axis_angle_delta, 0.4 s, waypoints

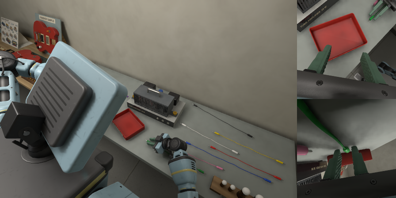R 480 -99 17, 0 83 -56, -100 0 0, 22. L 440 163 203, 33 -48 -81, -82 -57 0, 60. Base. Camera 61 -365 864, 60 39 -70, 54 -84 -1

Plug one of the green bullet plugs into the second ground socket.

right position: 0.0 0.0 -0.5; rotation: -0.54 -0.08 -0.84 0.6; gripper: 0.0
left position: 0.0 0.0 0.0
